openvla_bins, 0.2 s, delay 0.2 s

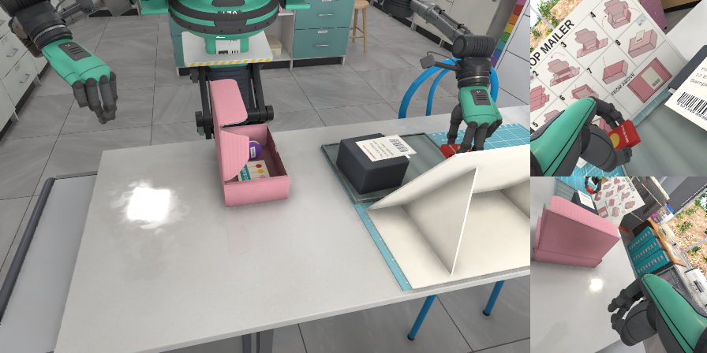R -303 -118 638, -3 80 60, 89 29 -35, 0, tips 14 36 120, 25 50 126, 4 50 125, -10 42 57, -22 41 52. L 435 -62 763, -2 80 60, -3 -60 80, 34, tips 15 -21 124, 24 -70 125, 6 -70 125, -10 -42 56, -22 -42 51. Base. Camera 1284, 2 -76 -65

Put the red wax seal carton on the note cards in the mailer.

128 128 128 128 128 128 0 126 119 135 130 133 132 129 133 133 128 129 126 128 129 126 90 122 124 128 148 146 52 128 128 128 128 128 128 128 128 128 128 128 128 128 128 128 128 128 128
